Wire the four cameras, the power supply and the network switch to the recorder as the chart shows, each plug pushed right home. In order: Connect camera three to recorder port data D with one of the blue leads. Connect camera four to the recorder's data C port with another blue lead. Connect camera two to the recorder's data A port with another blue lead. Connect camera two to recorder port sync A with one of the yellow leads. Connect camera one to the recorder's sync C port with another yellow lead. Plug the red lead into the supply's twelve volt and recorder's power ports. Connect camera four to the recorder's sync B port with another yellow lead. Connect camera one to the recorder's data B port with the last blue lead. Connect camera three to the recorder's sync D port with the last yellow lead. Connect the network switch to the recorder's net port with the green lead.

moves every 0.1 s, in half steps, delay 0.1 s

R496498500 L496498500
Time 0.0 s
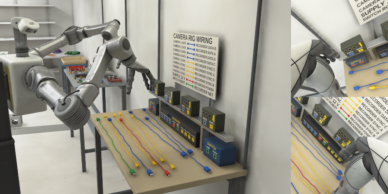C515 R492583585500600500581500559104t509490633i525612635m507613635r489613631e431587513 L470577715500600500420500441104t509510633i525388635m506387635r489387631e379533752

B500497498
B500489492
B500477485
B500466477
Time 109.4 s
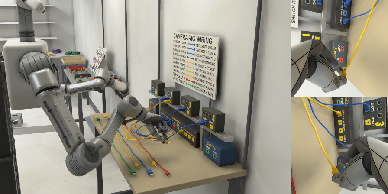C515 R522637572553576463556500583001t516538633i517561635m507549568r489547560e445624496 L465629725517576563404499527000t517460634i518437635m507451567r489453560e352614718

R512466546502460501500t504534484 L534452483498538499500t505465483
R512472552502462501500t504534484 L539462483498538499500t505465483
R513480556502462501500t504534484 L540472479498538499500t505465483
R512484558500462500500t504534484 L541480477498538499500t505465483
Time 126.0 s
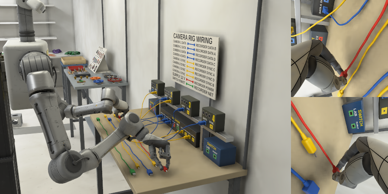C515 R516652535522577440594500535000t517541634i517564635m507548568r489546560e427631491 L457652697473576559406494465001t516463633i517439635m507452568r489453560e368639680

R437450475t504535483e475494471 L436454477499500502500t504466484e474504501
R428454474t504535482e469492469 L428456474t504466484e467506496
R428454474t504535482e468492471 L427454474t504466484e467514468
R434450477t504535482e473494475 L432452476t504466484e476522441
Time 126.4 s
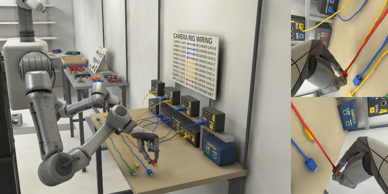C515 R504644530523577441593500536000t517541634i517564635m507549567r489547560e422630485 L445644693473576559406493466001t516463633i517439635m507452568r489453560e362640679

R449446482t504535482 L450448481499500502500t504466484e494522431
R471442493499498502500t504535483 L472444489499504502500t504466484e517516440
R502444511497492501500t504535483 L505450504501508503500t504466484e536504473
R528450534497484501500t504535483 L532460517502514501500t504466484
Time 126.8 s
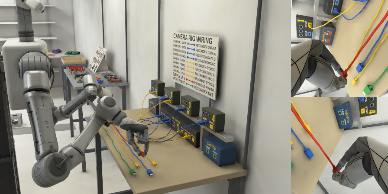C515 R496632528524577441593500537000t517541634i517564635m507549567r489547560e419628481 L436633690474577559405493468001t516463633i517439635m507452568r489453560e360644667

R544462558499478502500t504535483 L555474525500522500500t504466484
R548472574500472500500t504535483 L565486532500528500500t504466484
R543478588501468498500t504535482 L564494533500532500500t504466484
R534480595501468498500t504535482 L558494533501532498500t504466484
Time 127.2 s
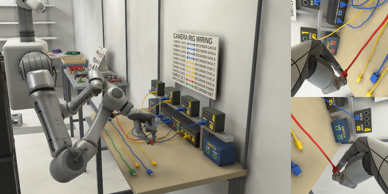C515 R506625540533577445585501552000t517541634i517564635m507549567r489547560e432626486 L449628695483576563402492484001t516463633i517439635m507452568r489453560e368642671

R528482601502468501500t504535483 L550496532499534497500t504466484
R522484603502466501500t504535483 L546496531499534497500t504466484
R515488606503466499500t504535483i507464481 L542496529499534497500t504466484
R510490607503466499500t504535483 L539496528499534497500t504466484
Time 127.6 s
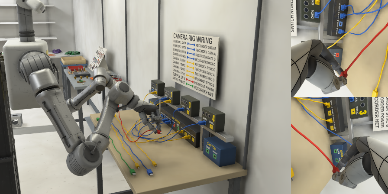C515 R512622562545577454571501571000t517541634i517564635m507549567r489547560e444625496 L460627702498576565401492507001t516463633i517439635m507452568r489453560e370638680

R506490605503466499500t504535483e543490549 L534496528499534497500t504466484
R505490605502466501500t504535482e543488549 L532496527501534498500t504466484
R502492606502468501500t504535482e540488552 L530494527501534498500t504466484
R501492608503466499500t504535482 L529494526498534499500t504466484
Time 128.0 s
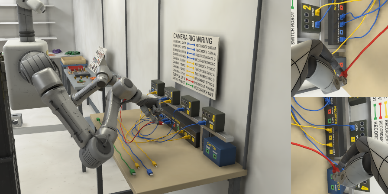C515 R514620584554577466552501585000t517541634i517564635m507549567r489547560e453623507 L469627708514576564405492530001t516463633i517439635m507452568r489453560e369634690

R499494607503466499500t504535483 L527496525498534499500t504466484
R496494606502466501500t504535483 L525494525498534499500t504466484
R493494607502466501500t504535483 L525494525499534497500t504466484
R493494607503466499500t504535483 L525494525499534497500t504466484
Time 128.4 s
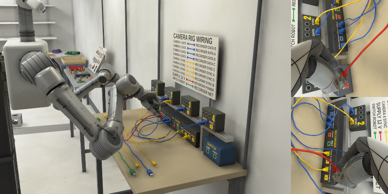C515 R515619607561577479531501595000t517541634i517564635m507549567r489547560e460620518 L475626713528576558415492552001t516463633i517439635m507452568r489453560e367629700

R494496605504466500500t504535483 L523498524498532499500t504466484
R494500605504466501500t504535483 L521498523498532499500t504466484
R493504602502468501500t504535483 L521502523498534499500t504466484
R494508598502468501500t504535483 L521508523498532499500t504466484
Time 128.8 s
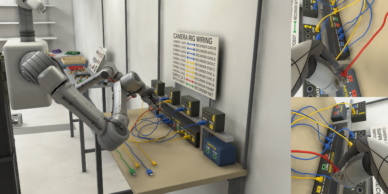C515 R514619633564577496505501600000t517541634i517564635m507549567r489547560e468615533 L482626718543576548432492573001t516463633i517439635m507452568r489453560e366619711

R501518586504470501500t504535483 L524514522498530499500t504466484
R510530568504472500500t504535483 L527522519499526497500t504466484
R521544545504476500500t504535483 L530534516499522497500t504466484
R530556527504480501500t504535483 L534544513498518499500t504466484
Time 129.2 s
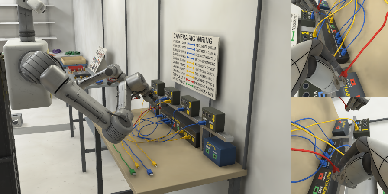C515 R516625649563577509486500599000t517541634i517564635m507549567r489547560e470612540 L488631723552576539447493584001t516463633i517439635m507452568r489453560e369614716

R537566514504482501500t504535483 L536550512498514499500t504466484
R539570509504484500500t504535483 L538552513498514499500t504466484e540500490
R540570507504484500500t504535483 L538552513499514497500t504466484
R540570507504484501500t504535483 L536550512499512497500t504466484
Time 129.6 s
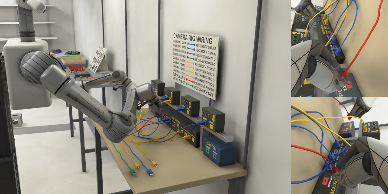C515 R523638653562577516476499597000t517541634i517564635m507549567r489547560e471612540 L496641726555577533455495589001t516463633i517439635m507452568r489453560e374614715

R536562506504486501500t504535483 L532546510498510499500t504466484
R530552505504488501500t504535483 L527540508498510499500t504466484
R521538502502492501500t504535483 L519526507501508498500t504466484
R513522499502496501500t504535483 L510516502t504466484
